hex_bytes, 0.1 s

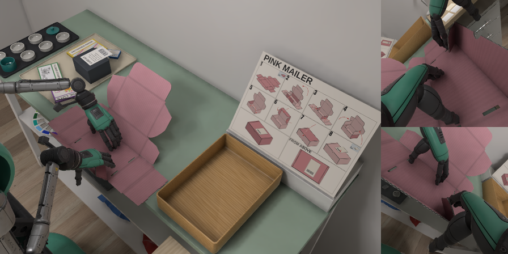R -328 1103 771, -1 100 -1, 68 2 73, 96, tips 15 -12 123, 21 103 125, 4 106 125, -12 107 122, -28 104 102. L -325 1132 939, 2 100 -1, -70 3 71, 96, tips 15 10 123, 21 -106 124, 4 -106 125, -13 -107 122, -28 -104 102. Base. Camera 1947, 0 75 66, 100 0 0

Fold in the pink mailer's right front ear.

79385F70287E80E8020008008008008008008008008008008008008008008008008008008008008008001A1800800800800800800800800800800800800800800800800800800
